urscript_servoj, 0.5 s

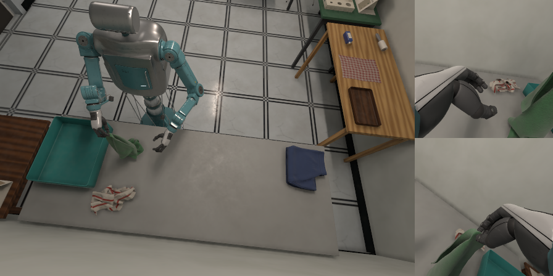R joints 48 -6 -24 108 3 -101 28, 538 -34 1203, 21 20 -96, 97 6 23, 2, tips 15 39 124, 21 57 125, 4 57 125. L joints 12 31 -10 107 50 -47 47, 515 188 1037, 22 -77 -59, -97 -25 -2, 47, tips 15 -16 125, 21 -78 126, 4 -78 125. Torso joints 430. Base. Camera 917 489 2195, -39 2 -92, -10 99 6
servoj([0.8346, -0.1000, -0.4128, 1.8809, 0.0576, -1.7555, 0.4866]) # right
rq_move(249) # right
set_thumb([0.015, 0.039, 0.124]) # right
set_index([0.021, 0.057, 0.125]) # right
set_middle([0.004, 0.057, 0.125]) # right
servoj([0.2054, 0.5436, -0.1824, 1.8697, 0.8758, -0.8219, 0.8258]) # left
rq_move(130) # left
set_thumb([0.015, -0.016, 0.125]) # left
set_index([0.021, -0.078, 0.126]) # left
set_middle([0.004, -0.078, 0.125]) # left
set_torso([0.430])
set_base([0.000, 0.000, 0.0000])

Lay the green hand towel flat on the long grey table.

rq_move(255) # right
set_thumb([0.016, 0.045, 0.122]) # right
set_index([0.021, 0.052, 0.124]) # right
set_middle([0.004, 0.053, 0.124]) # right
servoj([0.0634, 0.1940, -0.1896, 1.9879, 0.2019, -0.8096, 1.1673]) # left
rq_move(151) # left
set_thumb([0.015, -0.020, 0.124]) # left
set_index([0.021, -0.074, 0.125]) # left
set_middle([0.004, -0.076, 0.125]) # left
